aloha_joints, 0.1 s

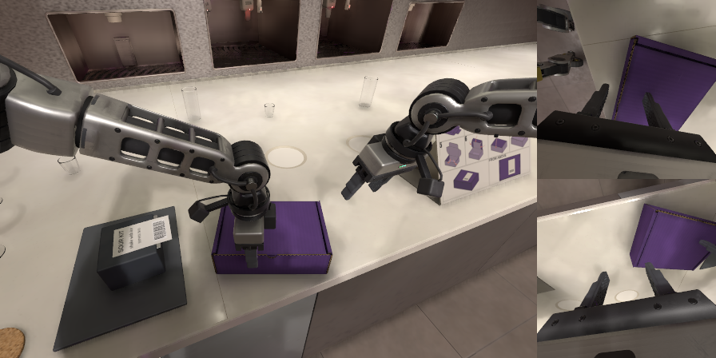R joints 112 49 -119 102 -83 56 26, 507 -197 183, 27 21 -94, -41 91 8, 64. L joints 103 12 -121 94 -82 61 -12, 436 26 93, 7 0 -100, 100 0 7, 60. Torso joints 475. Base. Head -1 38. Camera 126 -1 511, 79 -1 -62, -2 -100 0
[1.792, 0.216, -2.106, 1.645, -1.439, 1.060, -0.216, 0.54, 1.949, 0.853, -2.072, 1.776, -1.441, 0.979, 0.453, 0.58, 0.475, 0.000, 0.000, 0.000, -0.016, 0.667]

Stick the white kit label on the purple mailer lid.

[1.831, 0.255, -2.084, 1.675, -1.406, 1.088, -0.196, 0.20, 1.954, 0.861, -2.067, 1.795, -1.442, 1.020, 0.301, 0.55, 0.475, 0.000, 0.000, 0.000, -0.016, 0.667]
